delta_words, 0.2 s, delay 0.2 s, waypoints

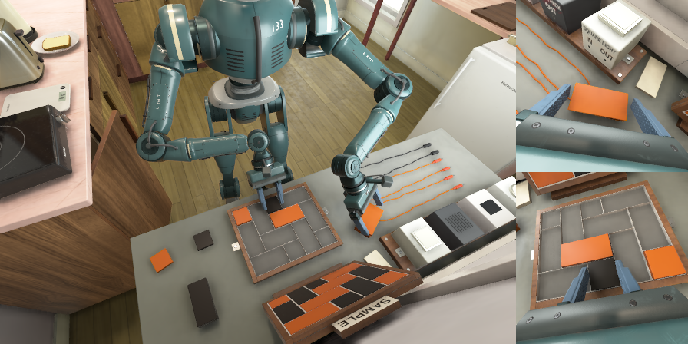R 56 704 373, 24 77 -59, -92 -1 -38, 48. L 363 698 323, 55 75 -38, -59 1 -81, 110. Base. Camera 739, 1 82 57, 100 -1 0

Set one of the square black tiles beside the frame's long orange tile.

R down 2 close 8 L down 2 near 1 tipaway 0 B500499501
